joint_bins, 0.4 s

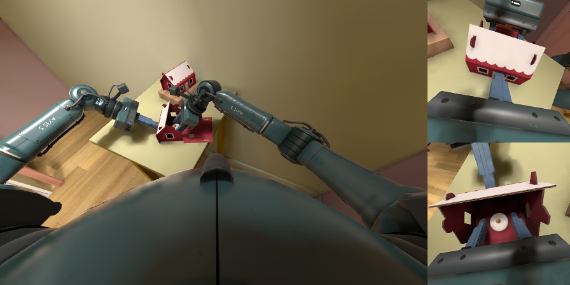R joints 55 2 -62 71 -105 68 -44, 467 156 17, -8 66 -75, 99 13 0, 52. L joints 32 58 -36 95 -72 70 -67, 458 229 41, 9 -75 -65, -99 -12 1, 0. Torso joints 334. Base. Camera 100 1 450, 57 1 -82, 2 -100 0

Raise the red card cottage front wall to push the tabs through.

129 133 128 139 123 128 143 121 126 132 130 127 131 129 124 0 128 128 128 128
